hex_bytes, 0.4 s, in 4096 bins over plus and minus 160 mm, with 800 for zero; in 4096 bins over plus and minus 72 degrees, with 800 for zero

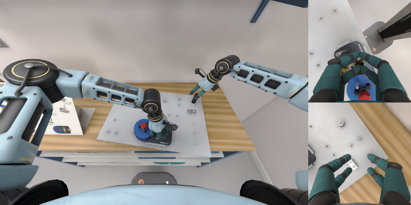R 249 443 422, -21 96 20, 71 1 70, 37, tips 19 -27 131, 19 27 131, -19 27 131, -19 -27 131. L 36 489 191, 21 97 -15, -58 0 -82, 0, tips 19 6 130, 19 -7 130, -19 -5 130, -19 9 129. Base. Head 0 52. Camera 586, 0 78 62, 100 0 0

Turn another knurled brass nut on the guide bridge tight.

801801801800800800AA58008008008008008008008008008008008007CF77B7C996E7F62B4FFF800800800800800800800800800800800800800800800800800
